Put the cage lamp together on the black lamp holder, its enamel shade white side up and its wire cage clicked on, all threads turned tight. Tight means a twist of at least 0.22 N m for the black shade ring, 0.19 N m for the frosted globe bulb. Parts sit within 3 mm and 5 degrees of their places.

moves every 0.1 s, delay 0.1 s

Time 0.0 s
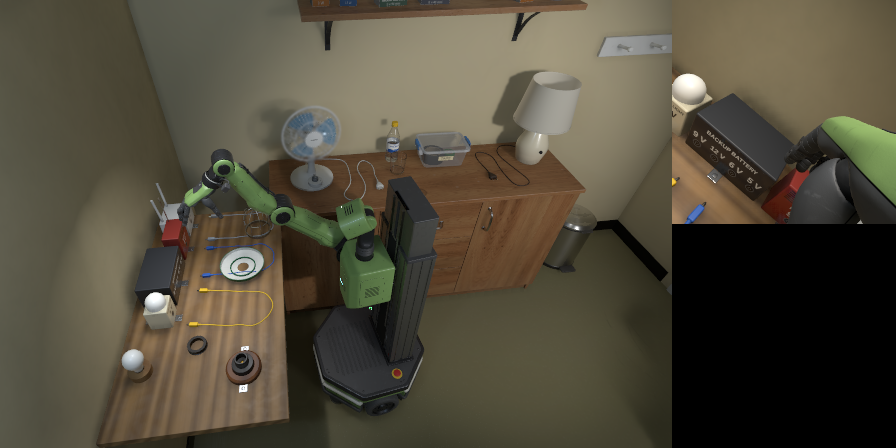C543 R387725493500600500404500473096t515488623i521606624m504606625r487607622e448736517

hold
R500499500
R500496500e500496500
R500491500e499492500
R500486500e498488500
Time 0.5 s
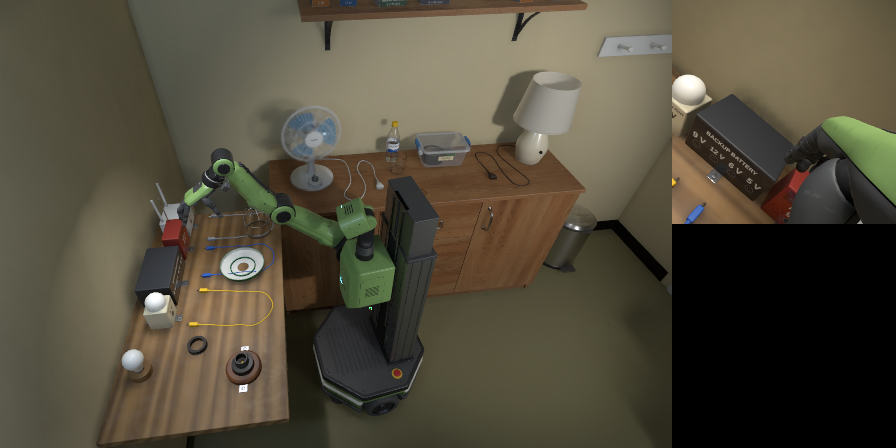C543 R387724493500600500404500473096t515488623i521606624m504606625r487607622e449735517

R500482500e499483500
R500479500e501478500
R500475500e510468502
R500473499e517461504
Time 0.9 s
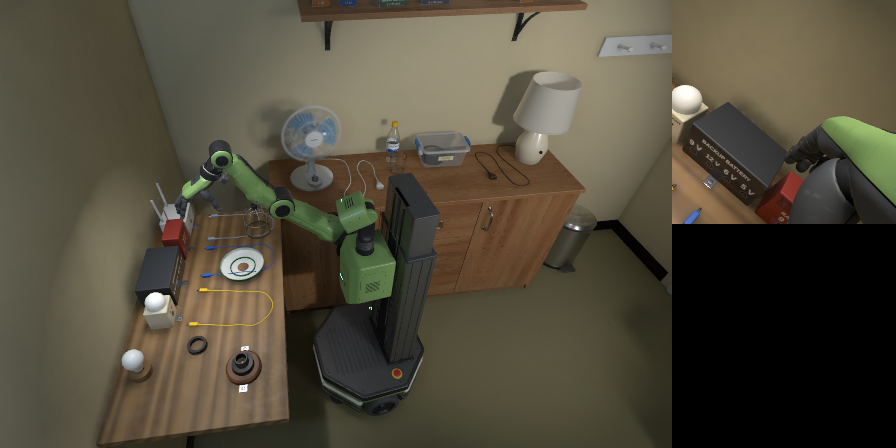C543 R387716493500600500404500473096t515488623i521606624m504606625r487607622e449728517

R501473500e512466503
R500474499e505472501
R498477499e499478500
R499476500e501476500
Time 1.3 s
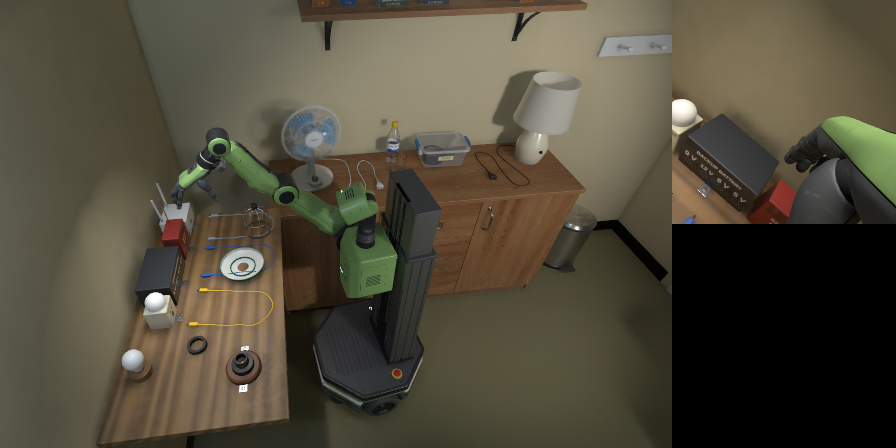C543 R387706493500600500404500473096t515488623i521606624m504606625r487607622e453714518

R500475500e500476500
R500475500e500477500
R500476500e499478500
R499476500e500477500
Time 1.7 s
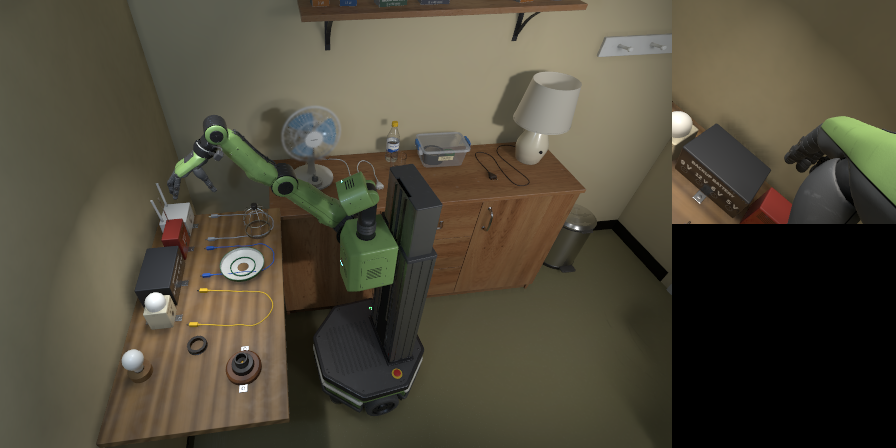C543 R387695493500600500404500473096t515488623i521606624m504606625r487607622e453704518

R500476500e501476500
R500476500e501476500
R500476499e501476500
R500476499e501476500
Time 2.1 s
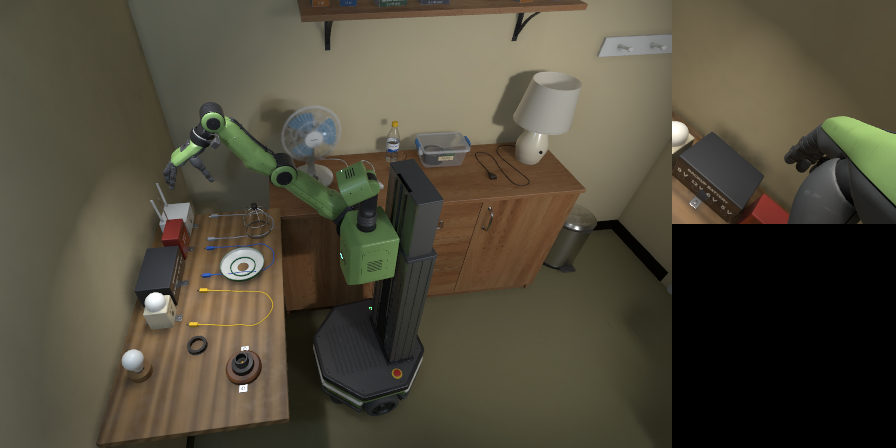C543 R387686493500600500404500473096t515488623i521606624m504606625r487607622e453694518

R500476499e500477500
R500476500e499478500
R500475500e501476501
R500476500e499478500
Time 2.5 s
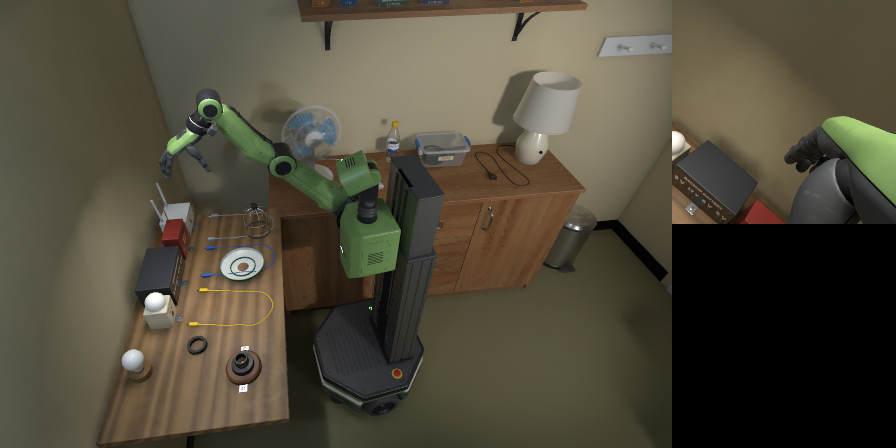C543 R387676493500600500404500473096t515488623i521606624m504606625r487607622e453684518

R500476500e498478500
R499476500e501476500
R499476500e502475501
R500475500e502475501
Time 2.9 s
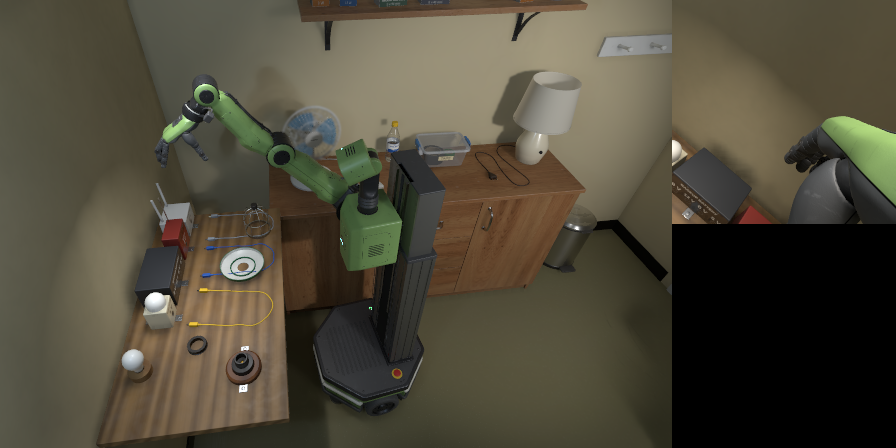C543 R387666493500600500404500473096t515488623i521606624m504606625r487607622e453674518

R500475500e500476500
R500477500e494482498
R500481500e484493496
R500486499e483498495
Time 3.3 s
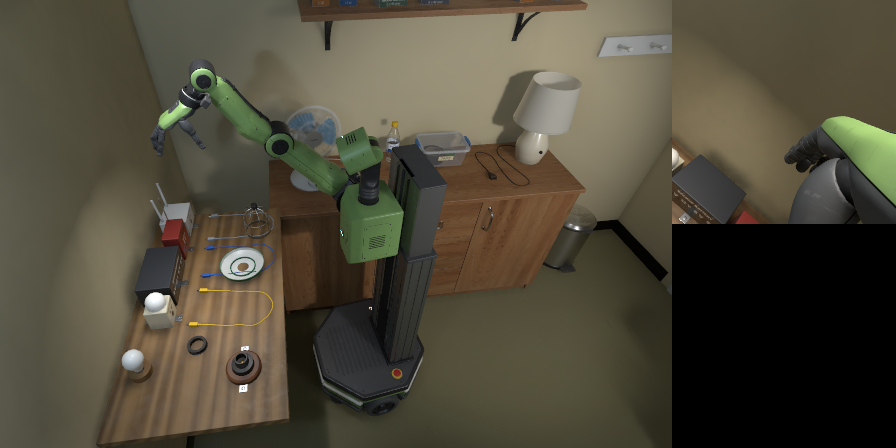C543 R387656493500600500404500473096t515488623i521606624m504606625r487607622e453664518

R499492499e492497498
R500496500e499496500
hold
hold
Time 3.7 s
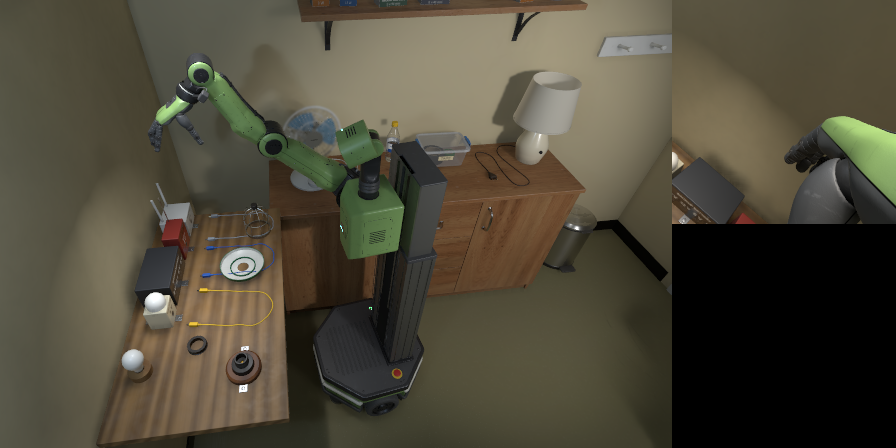C543 R387653493500600500404500472096t515488623i521606624m504606625r487607622e448664517

hold
hold
R501498500e501498500
R501495500e500495500
R500491500e500491500
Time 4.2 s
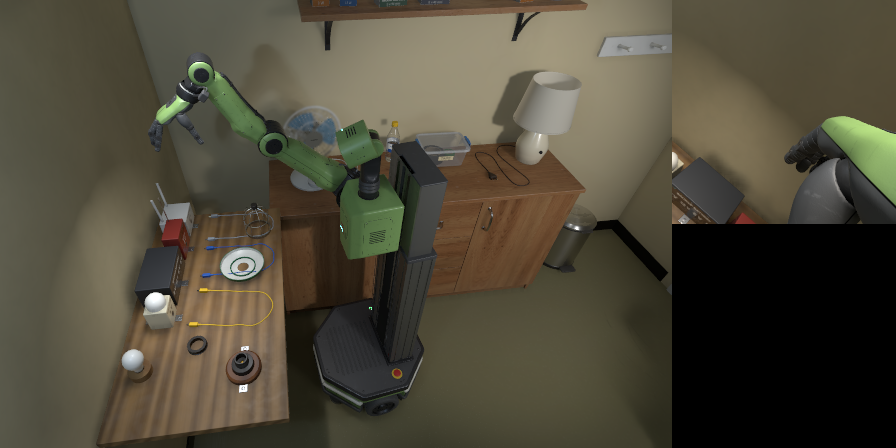C543 R387653493500600500404500473096t515488623i521606624m504606625r487607622e448663517

R500486499e500486500
R500482499e500482500
R500478499e501477500
R500475500e506471502
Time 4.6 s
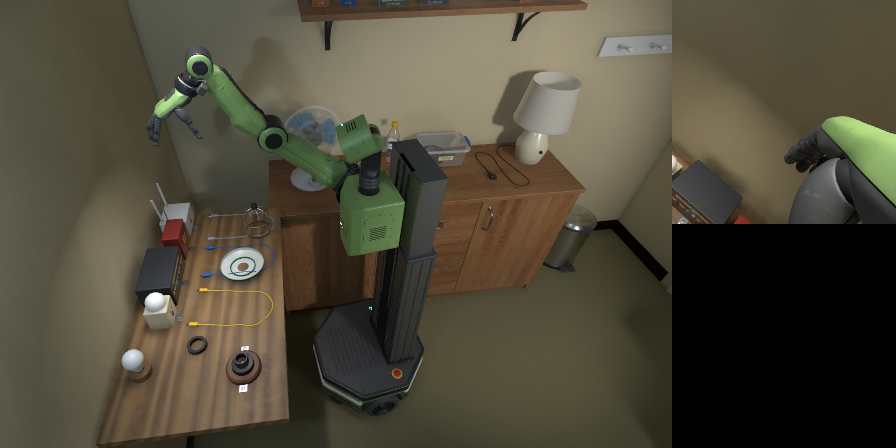C543 R387647493500600500404500473096t515488623i521606624m504606625r487607622e449658517

R500471500e517460505
R501472500e513464504
R501474500e505472501
R499476499e501476500
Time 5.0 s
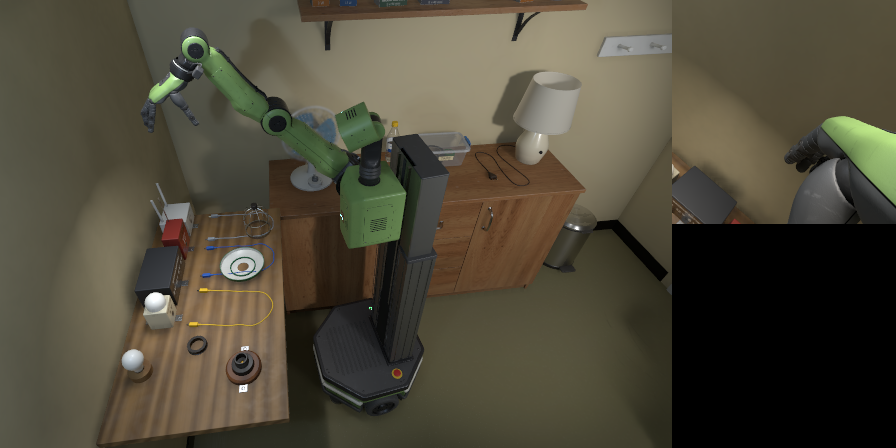C543 R387636493500600500404500473096t515488623i521606624m504606625r487607622e453643518

R498477499e500477500
R500475500e503474501
R501474500e503474501
R501474500e502475501
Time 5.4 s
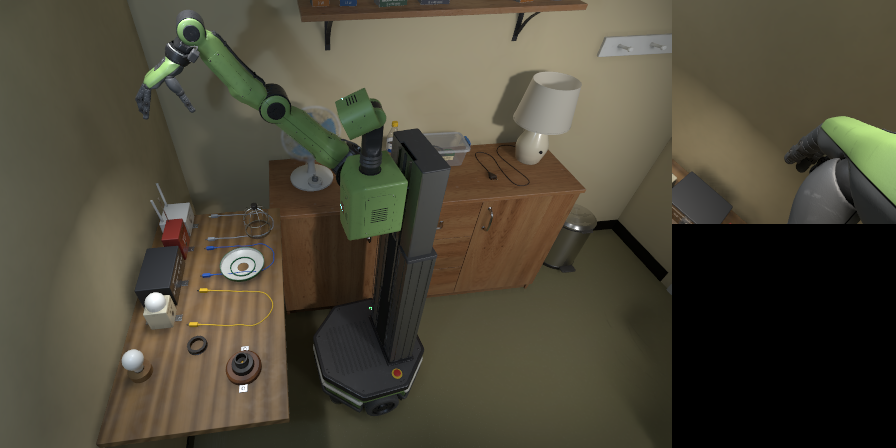C543 R387627493500600500404500473096t515488623i521606624m504606625r487607622e453633518

R499476500e500477500
R498476500e500477500
R499476500e500477500
R500475500e500477500
